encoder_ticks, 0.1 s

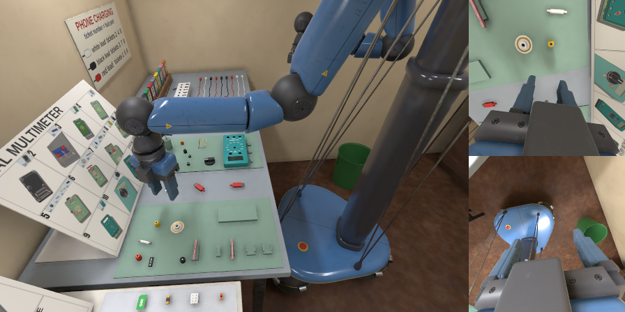R joints 10 -26 131 0 -105 -10, 265 -250 99, 0 0 -100, 0 -100 0, 94. L joints 32 18 79 1 -97 57, 478 459 64, 0 -1 -100, 100 -2 0, 42. Torso joints 756. Base. Camera 153 751 509, 30 -70 -65, -93 -36 -4
2164,1747,3542,2045,856,1932,94,2409,2253,2948,2054,939,2701,42,756,0,0,2048

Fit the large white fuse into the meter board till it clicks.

2164,1747,3542,2045,855,1932,94,2473,2317,2847,2049,979,2688,42,756,0,0,2048
